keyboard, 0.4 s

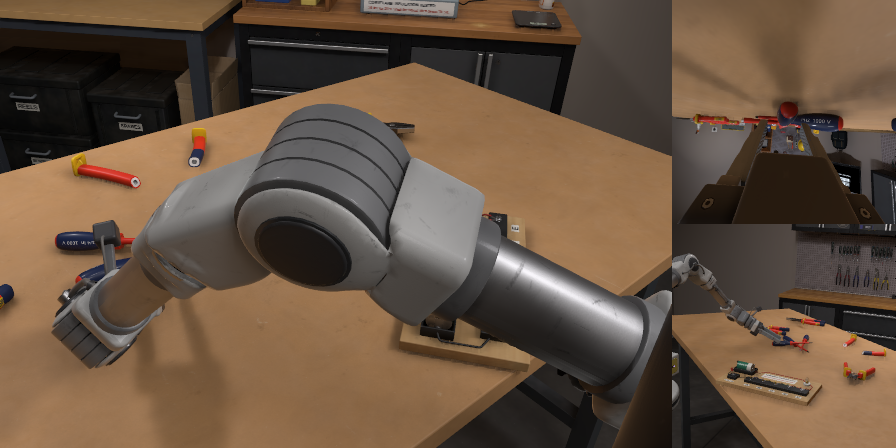R -251 520 652, -11 46 88, -99 0 -12, 48. Camera 556, 1 54 84, 100 -2 0

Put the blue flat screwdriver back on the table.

> d1 r70 s24 k13 q6 l2 z32
